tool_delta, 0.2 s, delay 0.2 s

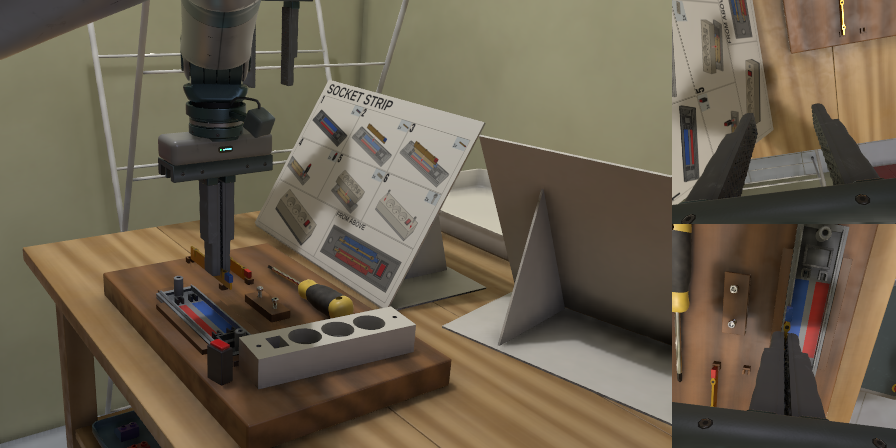R -132 357 878, 0 100 1, -83 1 -56, 2. L -99 170 1195, 0 100 0, -84 0 -55, 56. Base. Camera 463, 1 32 95, 100 -5 0

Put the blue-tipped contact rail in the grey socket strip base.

R533515528499501500498 L500500500 B500500500
